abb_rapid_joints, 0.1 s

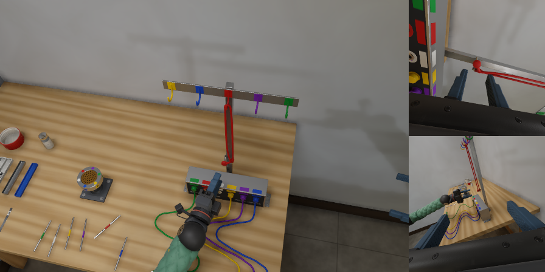R joints 44 41 -24 131 -99 50 2, 657 -74 1092, 39 91 -13, 92 -40 -4, 110. L joints 11 64 -8 121 34 -18 -54, 779 419 945, 93 -37 0, 2 5 100, 36. Torso joints 509. Camera 207 385 2044, 56 6 -82, 3 -100 -6
T_ROB_R: MoveAbsJ [44.3,41.1,-24.3,130.8,-98.9,50.4,1.8], vmax, fine, tool0;
T_ROB_R: g_MoveTo 110.0;
T_ROB_L: MoveAbsJ [10.9,63.8,-8.4,120.8,34.4,-18.4,-54.1], vmax, fine, tool0;
T_ROB_L: g_MoveTo 36.0;
Set_torso [509.3];

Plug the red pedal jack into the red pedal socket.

T_ROB_L: MoveAbsJ [11.9,63.6,-9.3,120.4,34.4,-18.6,-54.3], vmax, fine, tool0;
